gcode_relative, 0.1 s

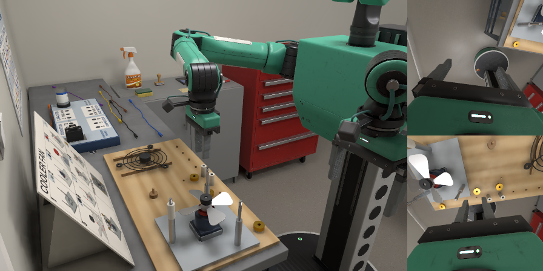R 556 -39 176, 0 0 -100, 1 -100 0, 32. L 436 356 264, 0 0 -100, 0 -100 0, 110. Base. Camera 904 649 605, -41 -80 -44, -89 45 1

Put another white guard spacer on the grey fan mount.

T1 G91 G1 X-11.8 Y-10.6 Z-17.8 A0.0 B-0.5 C0.0 S34.7
